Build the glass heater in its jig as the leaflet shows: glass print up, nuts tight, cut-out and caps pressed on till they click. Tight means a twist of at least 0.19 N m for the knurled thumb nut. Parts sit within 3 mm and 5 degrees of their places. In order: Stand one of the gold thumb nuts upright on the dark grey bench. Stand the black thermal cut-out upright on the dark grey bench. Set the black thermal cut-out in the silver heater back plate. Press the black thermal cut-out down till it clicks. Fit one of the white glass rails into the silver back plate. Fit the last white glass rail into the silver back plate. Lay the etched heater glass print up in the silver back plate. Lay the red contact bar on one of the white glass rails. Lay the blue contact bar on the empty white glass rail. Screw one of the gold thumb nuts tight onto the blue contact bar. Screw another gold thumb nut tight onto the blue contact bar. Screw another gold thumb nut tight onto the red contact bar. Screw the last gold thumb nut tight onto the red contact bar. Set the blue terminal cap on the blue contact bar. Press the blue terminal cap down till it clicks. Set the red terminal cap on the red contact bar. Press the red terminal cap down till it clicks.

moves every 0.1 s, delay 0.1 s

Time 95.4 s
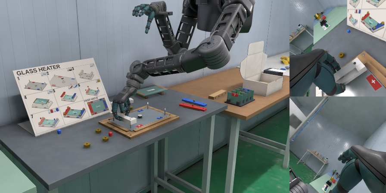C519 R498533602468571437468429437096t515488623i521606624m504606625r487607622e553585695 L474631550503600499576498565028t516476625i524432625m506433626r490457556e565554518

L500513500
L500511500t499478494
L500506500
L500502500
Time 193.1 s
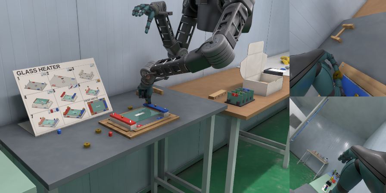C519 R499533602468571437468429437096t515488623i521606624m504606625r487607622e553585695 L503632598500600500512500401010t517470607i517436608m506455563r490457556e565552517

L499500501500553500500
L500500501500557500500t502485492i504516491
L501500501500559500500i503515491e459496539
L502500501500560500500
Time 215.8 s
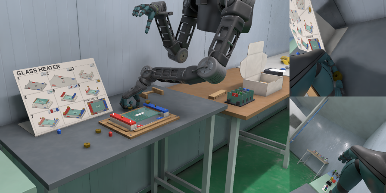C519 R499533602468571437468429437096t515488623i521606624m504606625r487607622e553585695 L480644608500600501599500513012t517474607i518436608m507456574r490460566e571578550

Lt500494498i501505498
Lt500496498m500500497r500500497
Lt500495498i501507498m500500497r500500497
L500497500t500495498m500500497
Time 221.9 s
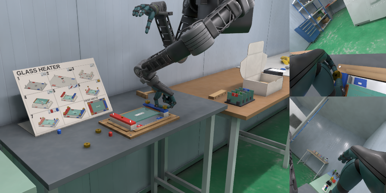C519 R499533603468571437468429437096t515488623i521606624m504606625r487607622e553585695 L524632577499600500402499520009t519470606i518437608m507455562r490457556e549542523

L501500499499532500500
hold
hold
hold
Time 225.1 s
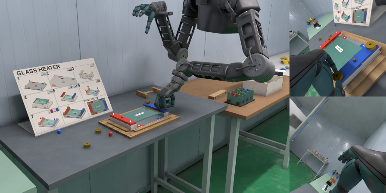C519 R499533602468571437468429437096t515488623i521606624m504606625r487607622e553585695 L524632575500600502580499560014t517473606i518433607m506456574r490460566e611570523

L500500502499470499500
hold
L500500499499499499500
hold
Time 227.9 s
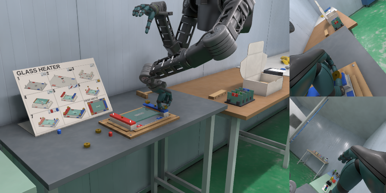C519 R499533602468571437468429437096t515488623i521606624m504606625r487607622e553585695 L524632576500600501428501430009t518470606i518436608m506455563r490457556e567544510

L501499501500561500500
L501499501499561500500i503515492e463492528
L501499501499561500500
L501499500499560500500e472488522
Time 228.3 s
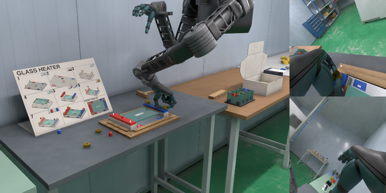C519 R498533602468570437468429437096t515488623i521606624m504606625r487607622e553585695 L524632576500600500400500508009t518470606i518436608m506455563r490457556e551543521

L501499500500546500500
L500499500500523500500
hold
L500499500
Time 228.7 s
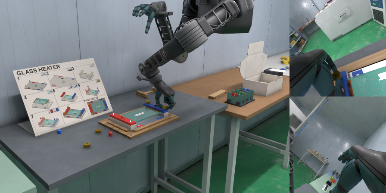C519 R499533602468571437468429437096t515488623i521606624m504606625r487607622e553585695 L524632576501600500417500556009t518470606i518436608m506455563r490457556e544540527

L500499500499500500500
hold
L500499500500499500500t500489495i502511495
L500499500500494501500t500497499i501504499
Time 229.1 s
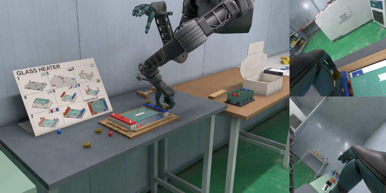C519 R499533602468571437468429437096t515488623i521606624m504606625r487607622e553585695 L524632576501600499417501556009t518470606i518436608m506455563r490457556e544540528

L500499500500484501500t500501500i500499500
L500499501500466500500t500503500i500497500
L499500501500450500500
L499500500500442500500e525504477
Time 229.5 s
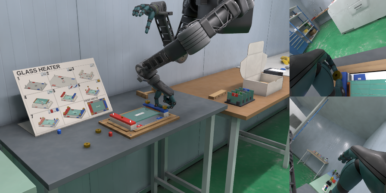C519 R498533603468571437468429437096t515488623i521606624m504606625r487607622e553585695 L524632577501600499403501526013t518472607i518434608m506455563r490457556e546541526

L499500499500441501500
L498500499500440501500m500501505r500502504
L499500500501440500500t499500500m500500506r500501505e538499471
L499500499501440500500m500500506r500501505
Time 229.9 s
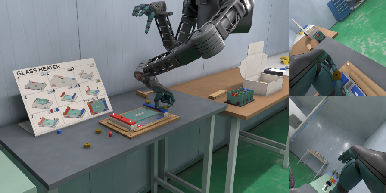C519 R498533602468570437468429437096t515488623i521606624m504606625r487607622e553585695 L523632577500600499416500445013t518473607i518433608m506456566r490459558e558543516

L498500499500441501500m500500506r500501506
L499501498500441501500
L500500499500442501500e541489478
L500500499501450501500m500500502
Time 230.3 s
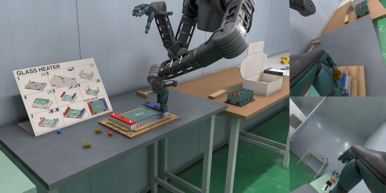C519 R499533602468571437468429437096t515488623i521606624m504606625r487607622e553585695 L523632576501600500485500401013t517473607i518433608m506456573r490460565e575541505

L500500500501459501500r500500501
L501500500500463501500e524498494
L502500500500465500500e529507498
L502500501500466500500e534517502
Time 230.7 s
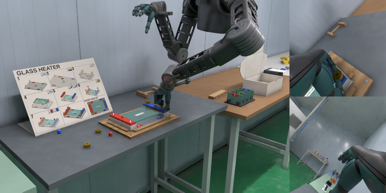C519 R498532602468570437468429437096t515488623i521606624m504606625r487607622e553585695 L523632576500600500543500410013t517473607i518433608m506456574r490460566e586538500

L501500500500466500500
L500500499500465501500
L500500499500462501500e530523512
L500500500500460501500
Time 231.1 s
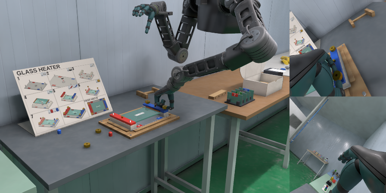C519 R498533602468570437468429437096t515488623i521606624m504606625r487607622e553585695 L523632575500600501584500446014t517473607i518433608m506456574r490460566e602547502

L500500500499455500500
L500500499499448500500
L500500500499442501500
L501501501499440501500e512551554
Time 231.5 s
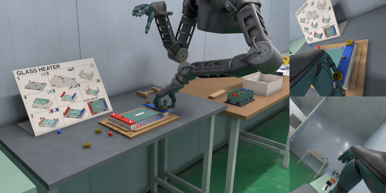C519 R499533602468571437468429437096t515488623i521606624m504606625r487607622e553585695 L523632575500600501600500503014t517473607i518433608m506456574r490460566e610557510

L501500502499440500500
L501500502499440500500
L501500502499450500500e492535559
L500500502499472499500t501499499
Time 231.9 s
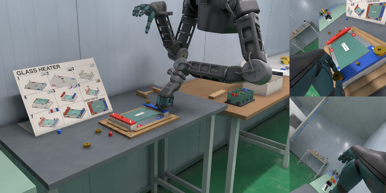C519 R499533602468571437468429437096t515488623i521606624m504606625r487607622e553585695 L524632575499600501565500576014t517474607i518433608m506456574r490460566e614577533

hold
hold
L500500501
L499500501499503500500i500505500
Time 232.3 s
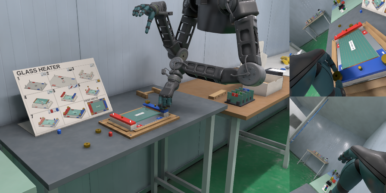C519 R499533602468571437468429437096t515488623i521606624m504606625r487607622e553585695 L524632575500600500553500585014t518473606i518433608m506456574r490460566e612581541

L499500500500508500500
L499500499500521500500i500501499
L499500499500539500500t500493498i501504497m500500499r500500499
L499500499500553500500t501484493i503513492m500500497r500500497e502460439
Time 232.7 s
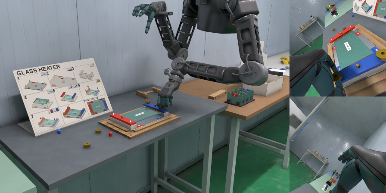C519 R499533603468571437468429437096t515488623i521606624m504606625r487607622e553585695 L524632575500600500569501572012t518473606i518436608m506456574r490460566e612579537

L499500498501559500500t502476489i504520488
L499500498501561499500t502476488i504520487m500500497r500500497
L499500499501561499500t501475487i504521487m500500497r500500497
L498500499501556499500m500500497
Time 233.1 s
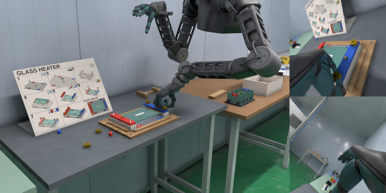C519 R499533603468570437468429437096t515488623i521606624m504606625r487607622e553585695 L523632576500600499600500498009t520470606i518437607m506456570r490460562e611562514

L498500499501547500500t500477488i504521488m500500497r500500497
L498500499501540500500t500478488i504520488m500500497
L498500499501537499500t499479489i504519489m500500497r500499497
L498500499500535499500t499480489i503519489m500500497
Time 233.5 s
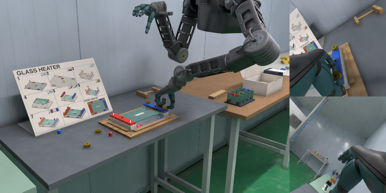C519 R499533602468570437468429437096t515488623i521606624m504606625r487607622e553585695 L523632576499600500578501438009t520470606i519436607m506456566r490460559e602547503

L497500499500534499500t499481490i503518490m500500497r500499498e467482494
L497500499500533499500t499482490m500499498r500499499
L497500500500536499500i503517491
L497500500500540500500t498482491r500499499
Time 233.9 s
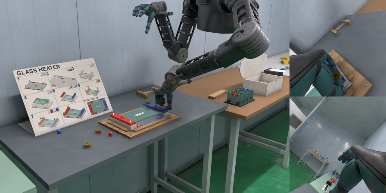C519 R499533602468571437468429437096t515488623i521606624m504606625r487607622e553585695 L523632576500600500541500409009t520470607i519436607m506456563r490458557e591540500

L498500501500543499500t498483491
L499500502500548499500i498516491
L499500502500555499500t501483491e458510520
L499500502500560500500
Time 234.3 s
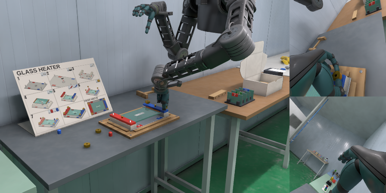C519 R499533602468571437468429437096t515488623i521606624m504606625r487607622e553585695 L523632576500600501479501402009t517470607i522436608m506455563r490457556e580543504

L499500502500561500500
L499500502500561500500t502484492i500515492e455504529
L500500502499561500500
L500500502499561500500
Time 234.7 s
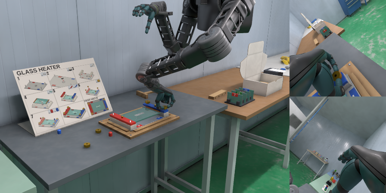C519 R499533602468571437468429437096t515488623i521606624m504606625r487607622e553585695 L524632576500600501413501451009t519470607i521436608m506455563r490457556e563546514

L500500501499560500500e463492527
L501500501499560500500
L501500500499559500500
L500500500500542500500e484492513
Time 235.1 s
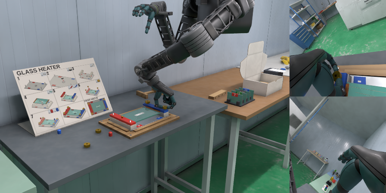C519 R498533602468571437468429437096t515488623i521606624m504606625r487607622e553586695 L524632576500600500405500532009t519470607i521436608m506455563r490457556e549543524

L500500501500520500500
Lt500485492
Lt500490495i499510495m500500499r500499500
Lt500494497i499506497
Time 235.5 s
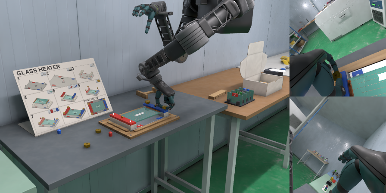C519 R499533602468570437468429437096t515488623i521606624m504606625r487607622e553585695 L524632576501600500417501556009t520470607i520436608m506455563r490457556e545541527

L500500501500495500500t500498499i500503499
L500500502500488500500t500501500i501500500m500500501r500501500
L500500502500472500500t500503500i501498500m500500501
L500500501500454501500i501498500
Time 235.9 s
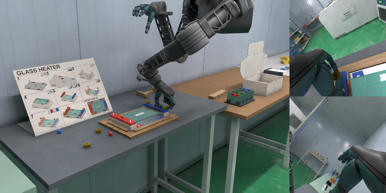C519 R498533602468570437468429437096t515488623i521606624m504606625r487607622e553585695 L524632576501600500411501546011t520471607i520435608m506455563r490457556e545542527

L499500501500443501500
L499500499500440500500e527503476
L499500499500440500500t499500500i499500500m500501505r500501504
L498500499500441500500t498500500i498500500m500500506r500501505
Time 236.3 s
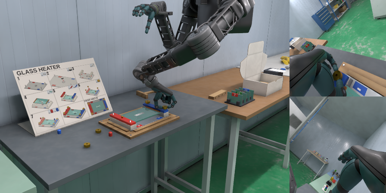C519 R499533602468570437468429437096t515488623i521606624m504606625r487607622e553585695 L524632577500600500405500470014t520473607i521433608m506455563r490458556e554545520

L499500499500441500500m500500506r500501506
L499500499500440500500i498500500m500500505r500501505e543494472
L499500498500440501500m500501505r500501505
L499500498500441501500
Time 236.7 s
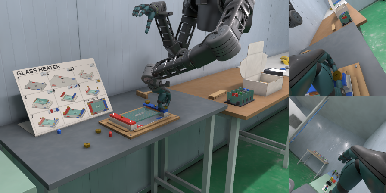C519 R498533602468570437468429437096t515488623i521606624m504606625r487607622e553585695 L523632576501600499469500405013t518473607i518433608m506456572r490460564e574543506

L500500499501447501500
L500500500501455501500
L500500500500461501500
L501500500500463501500e529505497
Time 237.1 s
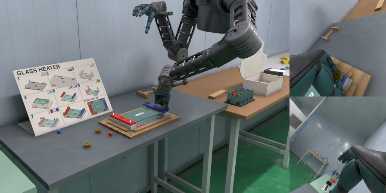C519 R499533602468570437468429437096t515488623i521606624m504606625r487607622e553585695 L523632576501600500529500404013t518473607i518433608m506457574r490460565e585540501

L502500500500464501500e536516502
L503501500500465500500
L501500500500464500500e531520509
L499500500500462500500
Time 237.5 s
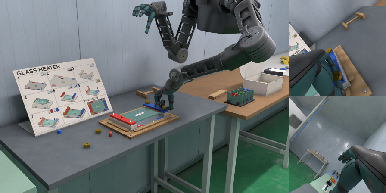C519 R499533602468571437468429437096t515488623i521606624m504606625r487607622e553586694 L523632576500600500571500430013t518473607i518433608m506457574r490460565e597544501

L501501500499459501500
L501500500499455501500
L500500500499448501500
L500500500499442500500
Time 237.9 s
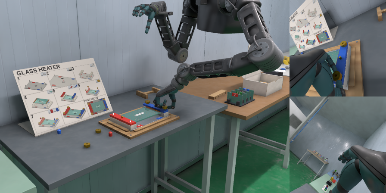C519 R499533602468571437468429437096t515488623i521606624m504606625r487607622e553585695 L523632575500600501598500482013t518473607i518433608m506457574r490460565e609555508

L501501500499440500500e515551558
L501500501499440500500
L501500501499440500500e497543570
L501500502499450500500
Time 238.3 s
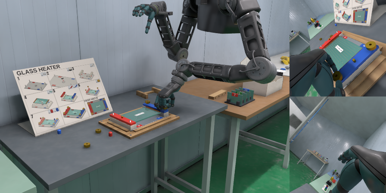C519 R499533602468571437468429437096t515488623i521606624m504606625r487607622e553585695 L524632575499600501579500561014t517474607i518433608m506457574r490460565e616574529

L500500502499472500500t500499499
L501500501499491499500
hold
hold
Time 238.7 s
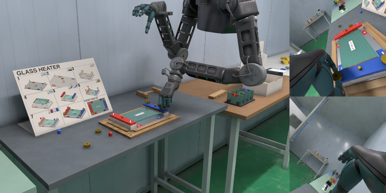C519 R499533602468571437468429437096t515488623i521606624m504606625r487607622e553585695 L524632575499600500553500585013t517473606i518433608m506457574r490460565e615582545

L499501501500506500500i500501500
L499501500500514500500t501493498i501507497m500500499r500500499
L499500499500532500500t502485494i503514493m500500497r500500497
L499500499500549500500t502477489i504520488e503467440
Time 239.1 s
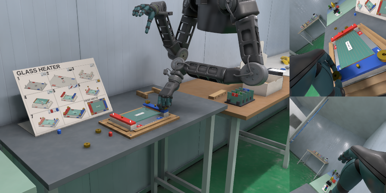C519 R499533603468571437468429437096t515488623i521606624m504606625r487607622e553585695 L524632575499600500564501577010t518471606i518436607m506457573r490460565e615581543

L498499498500558500500t503477489i504520488m500500497r500500497
L497499499501560499500t503477489i504521488m500500497r500500497
L497499500501560499500m500500497
L497499499501559500500t502478488m500500497r500500497
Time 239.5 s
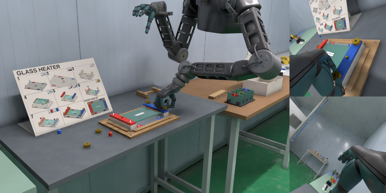C519 R499533602468570437468429437096t515488623i521606624m504606625r487607622e553585695 L524632575500600499600500507007t518469606i518437607m506457569r490460561e615566519

L497499500501551500500t501479488i504519489m500500497
L497499500502543500500t501480489i504518490m500500497r500499497e469465475
L497499500502539500500t501482491i504517491m500500497
L497499500501537500500t501483492i503516492m500499498
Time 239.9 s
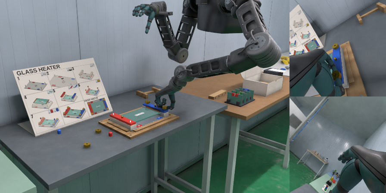C519 R499533602468570437468429437096t515488623i521606624m504606625r487607622e553585695 L524632576500600500581500442007t518469606i518437607m506457565r490459558e604550504

L497499501501535500500t501484492i503515492m500499498r500499499
L497499501501534500500m500499499e466483495
L497499501500535500500t500485493i503514493r500499499e464485498
L497499501500538500500r499499499
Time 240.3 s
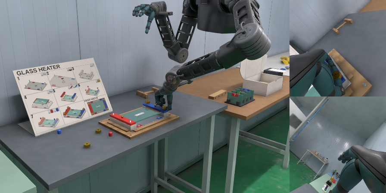C519 R499533602468571437468429437096t515488623i521606624m504606625r487607622e553585695 L523632576500600500544500410008t519469606i518437607m506455563r490458556e592541500

L498499502501541499500t500486493
L498499502501545499500
L499499502501552500500i501513493
L499499503500558500500e456508522
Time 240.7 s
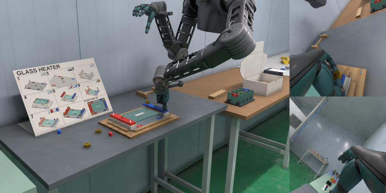C519 R499533602468571437468429437096t515488623i521606624m504606625r487607622e553585695 L523632576500600500487500401008t518469606i519437607m506455563r489457556e580541503

L499499503500560499500
L500499503500561499500
L501499502500561499500
L501499502500561499500e460499530
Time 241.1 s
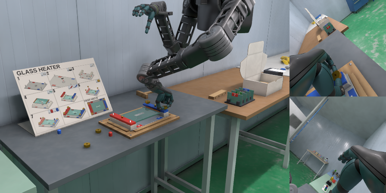C519 R498533602468570437468429437096t515488623i521606624m504606625r487607622e553585695 L524632576500600501418500443008t518469606i518437607m506455563r489457555e564545512

L501499502500561499500
L501499501500561500500
L502499501499561500500e474492522
L502499500499550500500
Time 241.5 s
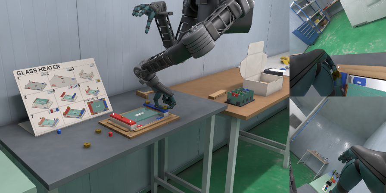C519 R498533602468571437468429437096t515488623i521606624m504606625r487607622e553585695 L524632576500600500406500534008t518469606i518437607m506455563r489457555e548543525

L501499500499528499500
hold
hold
L501499501500495500500t500488495i502511495
